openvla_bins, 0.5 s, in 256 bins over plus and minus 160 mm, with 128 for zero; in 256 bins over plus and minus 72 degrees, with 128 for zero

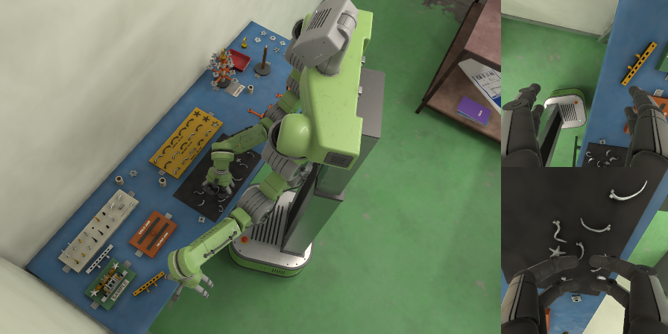R -134 102 1610, -14 62 77, 95 30 -7, 14, tips 19 -15 131, 18 15 131, -18 15 131, -18 -15 131. L -208 386 1339, -9 46 88, -92 -37 11, 126, tips 18 74 147, 18 -74 147, -18 -74 147, -18 74 147. Base. Camera 1505, 9 -46 -88

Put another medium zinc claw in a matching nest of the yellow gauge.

125 135 143 128 129 129 28 128 128 128 128 128 128 128 128 128 128 128 128 128 128 128 128 128 128 255 128 128 128 128 128 128 128 128 128 128 128 128 128 128 128
